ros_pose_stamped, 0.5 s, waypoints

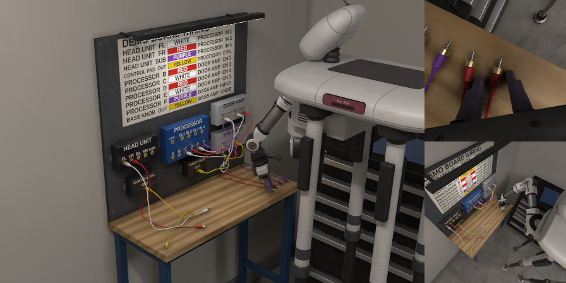R 583 -248 15, -27 -22 -94, -64 77 0, 31. Camera -781 1483 1117, 65 -66 -38, -71 -71 0
pose: {position: {x: 0.5835, y: -0.2480, z: 0.0147}, orientation: {x: 0.335, y: -0.925, z: 0.060, w: 0.169}}
gripper: {position: 0.0309}

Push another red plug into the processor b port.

pose: {position: {x: 0.5835, y: -0.2480, z: 0.0117}, orientation: {x: 0.334, y: -0.925, z: 0.060, w: 0.168}}
gripper: {position: 0.0014}
